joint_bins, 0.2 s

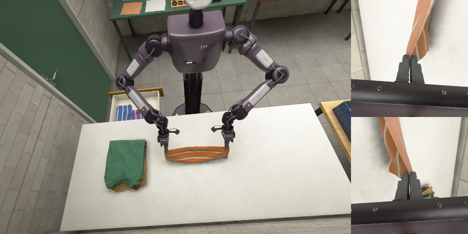R joints 24 52 -50 103 -29 -48 -2, 544 -226 944, 59 1 -80, 80 0 59, 2. L joints 51 48 -83 102 -31 -51 20, 543 166 944, 60 0 -80, -80 0 -60, 2. Torso joints 887. Base. Camera 844 -85 2014, -45 -6 -89, 3 100 -9

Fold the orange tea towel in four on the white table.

120 135 120 135 148 128 122 0 123 133 117 135 149 123 119 0 128 128 128 128
